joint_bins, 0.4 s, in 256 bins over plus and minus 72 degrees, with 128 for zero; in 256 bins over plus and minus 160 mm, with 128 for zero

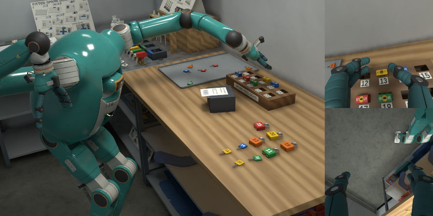R joints 127 146 -68 128 122 -115 -72, 202 -463 254, 0 0 -100, 0 100 0, 126, tips 0 -75 146, 12 74 147, -12 74 147. L joints 114 65 -90 76 -128 79 -13, 727 403 140, 50 57 -65, 60 -77 -21, 41, tips 0 30 145, 12 -28 146, -12 -29 147. Torso joints 387. Base. Camera 1006 -1366 818, -38 81 -45, 92 38 -8

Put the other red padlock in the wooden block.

128 128 128 128 128 128 128 255 128 128 128 128 128 128 128 128 128 128 128 128 128 128 128 128 82 128 128 128 128 128 128 128 128 128 128 137 113 130
